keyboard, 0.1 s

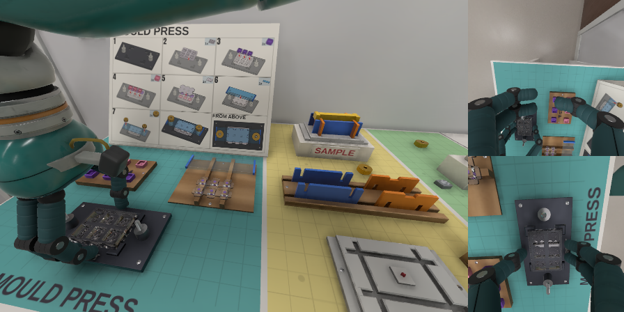R -185 215 150, -1 100 0, -14 0 -99, 58, tips 0 -38 145, 12 37 147, -12 36 147. L -362 107 245, 0 100 0, 15 0 99, 23, tips 0 20 129, 12 -19 131, -12 -19 131. Base. Head -12 34. Camera 242, 0 57 82, 100 0 0

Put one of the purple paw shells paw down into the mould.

R> z5
